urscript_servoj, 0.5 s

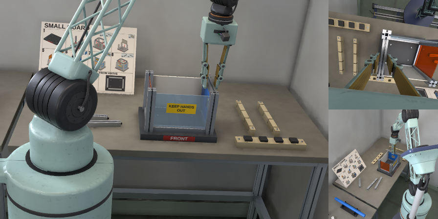R joints 46 31 108 0 41 134, 528 -509 202, 0 1 -100, 0 100 1, 30. Torso joints 161. Base. Camera -1125 -116 888, 89 -12 -44, -9 -99 9
servoj([0.7972, 0.5470, 1.8922, 0.0046, 0.7106, 2.3455])
rq_move(212)
set_torso([0.161])
set_base([0.000, 0.000, 0.0000])

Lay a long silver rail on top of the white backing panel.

servoj([0.7739, 0.4843, 1.9060, 0.0045, 0.7566, 2.2797])
set_base([0.000, 0.000, -0.0001])
